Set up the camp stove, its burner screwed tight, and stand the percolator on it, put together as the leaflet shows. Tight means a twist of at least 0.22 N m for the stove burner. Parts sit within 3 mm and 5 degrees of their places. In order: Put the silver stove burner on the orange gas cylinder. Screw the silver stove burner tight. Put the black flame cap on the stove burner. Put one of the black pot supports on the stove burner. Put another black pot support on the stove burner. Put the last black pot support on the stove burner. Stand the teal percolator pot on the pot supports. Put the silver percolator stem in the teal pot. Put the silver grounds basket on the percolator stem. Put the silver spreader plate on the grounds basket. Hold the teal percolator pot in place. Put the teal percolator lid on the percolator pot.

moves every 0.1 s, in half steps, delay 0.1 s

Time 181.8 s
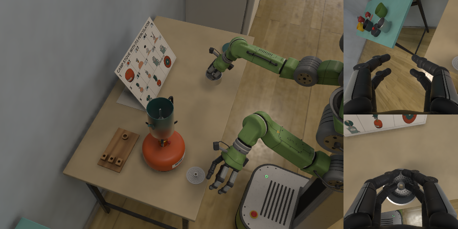C556 R540803521460589522547499588002t518492645i518510644m482516646r482485647e631743467 L531761356448567448491557582045t519531646i518470646m482470647r482530647e630740355

R436418432500484500500i500495498m500486495
R436418432499484502500t500497501i500504501m500495498r500505498
R435418433497486500500
R435416433498486499500
R436418432500484500500t500502499i500497499m500490496r500510496
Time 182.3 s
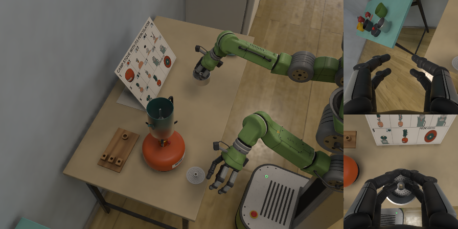C556 R520779501457589515533500594002t518492645i518509644m482516646r482485646e618732466 L531761356447567448491557582045t519531646i518470646m482470647r482530647e630740355

R435418433500484500500t500506498i500492498m500486495r500515495
R437418434500486500500t500505498m500486495
R438416433499486502500i500495498r500514495
R438418433499484502500t500497501i500504501m500495498r500505498
R437418434500484500500
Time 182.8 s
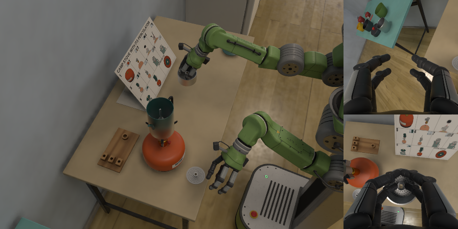C556 R502758483456589509520499598000t518494644i518507644m482515646r482486647e602718463 L531761356447567448491557582045t519531646i518470646m482470647r482530647e630740355

R437418434500486500500
R438418433499486502500t500502499i500497499m500489496r500510496
R439418431499484502500t500506498i500492497m500485495r500514494
R440418430499484502500t500505498
R445422423499484502500i500495498m500486495
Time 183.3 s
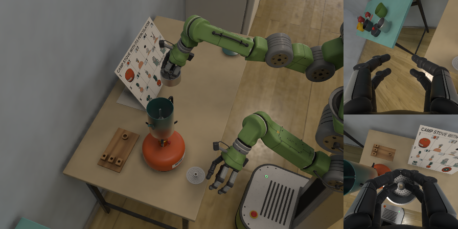C556 R485737465455589503506499600000t518494644i518507644m482515646r482486646e586699457 L530761356447567448491557582045t519531646i518470646m482470647r482530647e630740355

R453430414499482502500t500497501i500504501m500495498r500505498
R469448401499482502500
R490470394500482503500
R515502401500482503500t500502499i500497499m500490496r500510496
R533522414499486502500t500506498i500492498m500486495r500515495
